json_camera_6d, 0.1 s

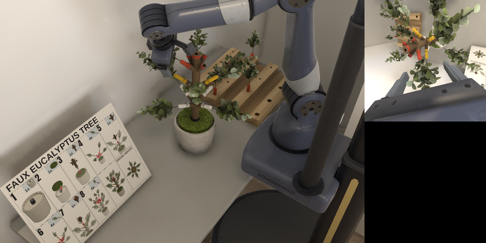R -33 -185 1226, 15 24 96, -18 96 -21, 92. Base. Camera 1173, -1 -71 -71
{"arm": {"position": [-0.033, -0.185, 1.226], "rotation": [0.971, 0.144, -0.189, -0.184, 0.960, -0.213], "gripper": 0.092}, "base": [0.000, 0.000, 0.000]}

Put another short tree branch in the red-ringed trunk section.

{"arm": {"position": [-0.035, -0.189, 1.210], "rotation": [0.972, 0.144, -0.188, -0.183, 0.960, -0.213], "gripper": 0.092}, "base": [0.000, 0.000, 0.000]}
